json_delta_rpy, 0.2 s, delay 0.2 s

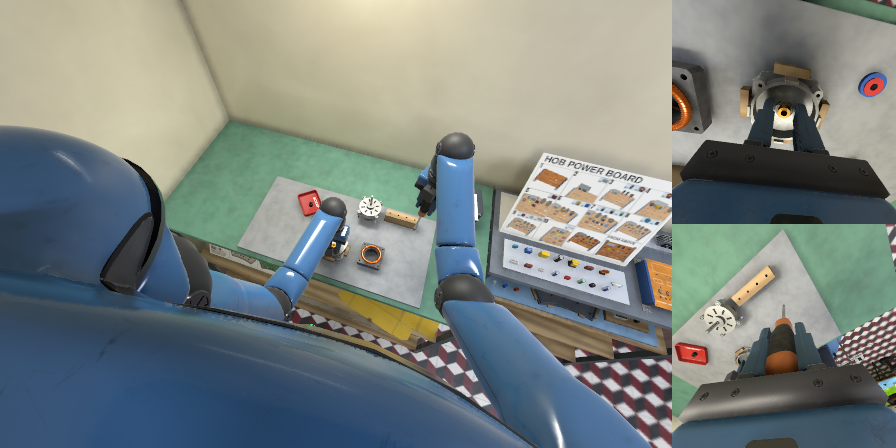R 600 -20 241, -1 0 -100, -34 -94 0, 30. L 464 213 35, 0 0 -100, -10 99 0, 28. Base. Head 25 60. Camera 91 28 912, 45 21 -87, 43 -90 0

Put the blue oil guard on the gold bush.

{"right": {"grip": 0.26}, "left": {"position": {"x": -2.6, "y": 3.2, "z": 17.2}, "grip": 0.41}}
